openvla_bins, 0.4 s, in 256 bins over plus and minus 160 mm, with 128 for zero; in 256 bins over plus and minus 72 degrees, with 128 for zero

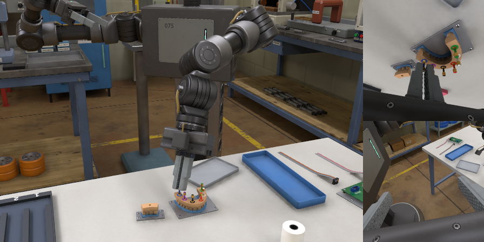R -272 -316 1179, 89 46 -2, -15 27 -95, 110. L -3 141 808, -18 98 -8, 87 12 -48, 5. Camera 480, 0 -93 -37

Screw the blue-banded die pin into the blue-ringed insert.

128 128 128 128 128 128 255 128 128 128 113 208 121 14
